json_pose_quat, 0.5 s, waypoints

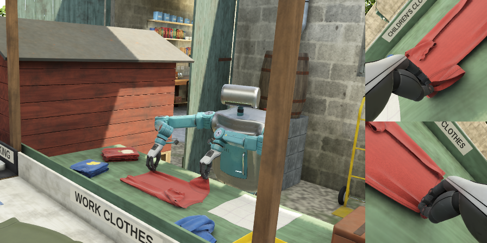R 549 -237 33, -9 0 -100, 99 5 -9, 0, tips 14 47 121, 22 51 124, 4 54 124. L 468 74 68, -5 0 -100, -100 -6 5, 0, tips 16 -45 122, 18 -57 125, 4 -53 124. Base. Camera 1819 1254 718, -69 -70 -20, -72 69 6
{"right": {"position": [0.549, -0.237, 0.033], "rotation": [0.032, -0.689, -0.724, 0.033], "gripper": 0.000, "thumb": [0.014, 0.047, 0.121], "index": [0.022, 0.051, 0.124], "middle": [0.004, 0.054, 0.124]}, "left": {"position": [0.468, 0.074, 0.068], "rotation": [0.019, 0.727, -0.686, -0.020], "gripper": 0.000, "thumb": [0.016, -0.045, 0.122], "index": [0.018, -0.057, 0.125], "middle": [0.004, -0.053, 0.124]}, "base": [0.000, 0.000, 0.000]}

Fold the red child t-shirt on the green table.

{"right": {"position": [0.564, -0.236, 0.044], "rotation": [0.054, -0.687, -0.722, 0.059], "thumb": [0.018, 0.064, 0.113], "index": [0.020, 0.040, 0.118], "middle": [0.004, 0.048, 0.121]}, "left": {"position": [0.513, 0.076, 0.100], "rotation": [0.037, 0.726, -0.686, -0.032], "thumb": [0.019, -0.064, 0.112], "index": [0.019, -0.039, 0.118], "middle": [0.005, -0.047, 0.121]}}
